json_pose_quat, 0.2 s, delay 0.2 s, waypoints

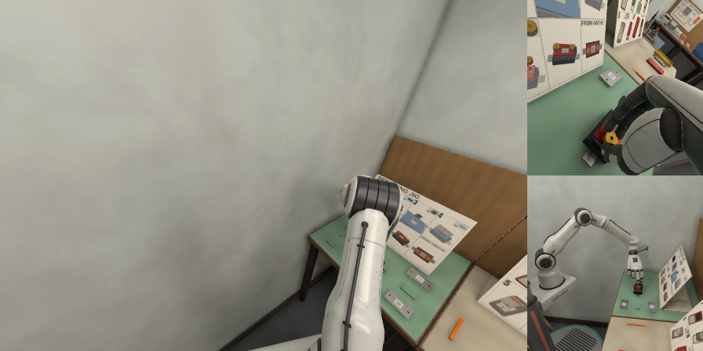R 474 -439 65, -3 -3 -100, -80 -60 4, 15, tips 21 47 176, 34 83 178, 9 84 178, -14 58 81, -31 59 74. Base. Camera 30 140 840, 82 -14 -56, -17 -99 0
{"arm": {"position": [0.474, -0.439, 0.065], "rotation": [0.020, 0.894, -0.447, -0.008], "gripper": 0.015, "thumb": [0.021, 0.047, 0.176], "index": [0.034, 0.083, 0.178], "middle": [0.009, 0.084, 0.178], "ring": [-0.014, 0.058, 0.081], "little": [-0.031, 0.059, 0.074]}, "base": [0.000, 0.000, 0.000]}

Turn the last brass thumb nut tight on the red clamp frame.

{"arm": {"position": [0.475, -0.442, 0.066], "rotation": [0.011, 0.632, -0.775, -0.019], "gripper": 0.000, "thumb": [0.024, 0.061, 0.172], "index": [0.033, 0.075, 0.176], "middle": [0.009, 0.077, 0.175], "ring": [-0.014, 0.060, 0.080], "little": [-0.031, 0.060, 0.072]}}
